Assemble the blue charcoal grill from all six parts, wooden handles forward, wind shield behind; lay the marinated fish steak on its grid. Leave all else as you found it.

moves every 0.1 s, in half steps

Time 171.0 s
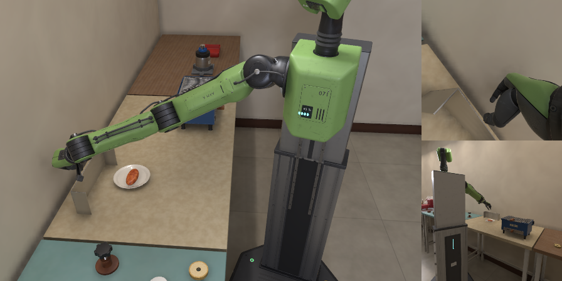C535 R381699498506581558401500511016t515525624i515569625m506543574r490540566e464654508

hold
R509504529511502499500
R518514556519506498500
R518536556514504498500
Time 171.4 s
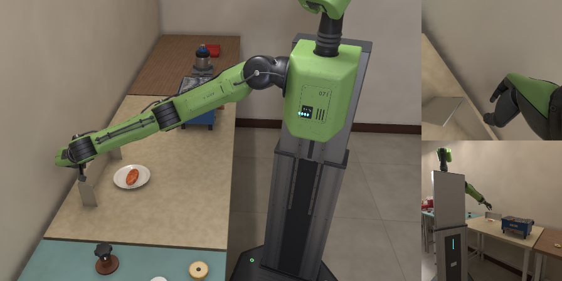C535 R382700504508577563401499513016t515525624i515569625m506543574r490540566e464654512

R512554539506500499500
R507558523
R504548513498496501500t500506500i500495500
R503534505
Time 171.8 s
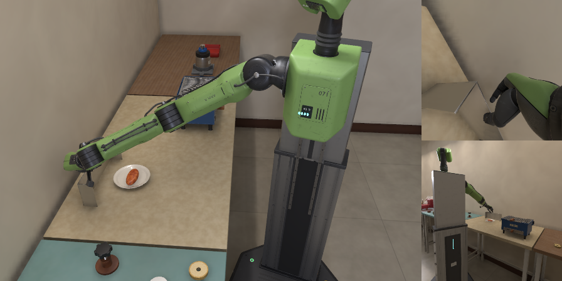C535 R384711510507576565401499512014t515526625i515568626m506543574r490540566e466658514

R503524505497498499500t500506500i500494500
Rt500504499i500496499
Rt501512497i502488497m500500498r500500498
Rt502519493i503482493m500500497r500500497
